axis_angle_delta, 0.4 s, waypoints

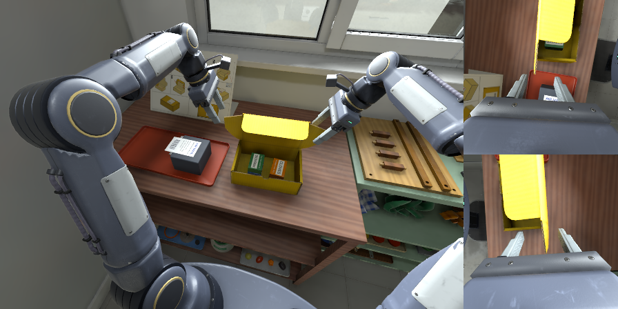R 571 -83 193, 2 41 -91, 99 12 7, 72. L 527 230 222, 15 -33 -93, -99 -11 -12, 56. Base. Head 18 48. Camera 48 25 598, 63 21 -74, 32 -95 0

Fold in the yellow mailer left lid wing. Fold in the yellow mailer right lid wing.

right position: 2.4 -2.8 -0.4; rotation: -0.62 -0.78 -0.09 4.1
left position: 3.0 -0.7 -3.2; rotation: -0.12 0.09 0.99 0.5
base: 0.0 0.0 0.0
head: -0.2 0.0
